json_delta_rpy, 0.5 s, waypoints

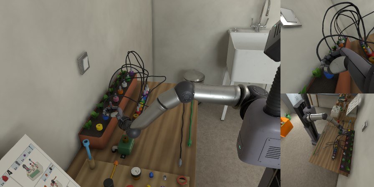R 727 -149 141, 99 -5 -10, -4 -99 11, 6, tips 14 30 104, 20 48 106, 4 48 106, -8 36 47. Base. Camera 327 625 808, 22 -80 -56, -97 -23 -5

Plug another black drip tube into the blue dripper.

{"arm": {"position": {"x": -0.2, "y": 4.6, "z": -15.2}, "rotation": {"roll": 0.2, "pitch": 0.6, "yaw": 0.1}, "grip": 0.00, "thumb": {"thumb_x": 1.0, "thumb_y": 21.5, "thumb_z": -9.0}, "index": {"index_x": -2.8, "index_y": -12.2, "index_z": -5.0}, "middle": {"middle_x": -0.2, "middle_y": -10.7, "middle_z": -5.1}, "ring": {"ring_x": 0.0, "ring_y": 0.0, "ring_z": -0.1}}, "base": {"forward": 0.1, "left": 0.0, "turn_left": 0.0}}
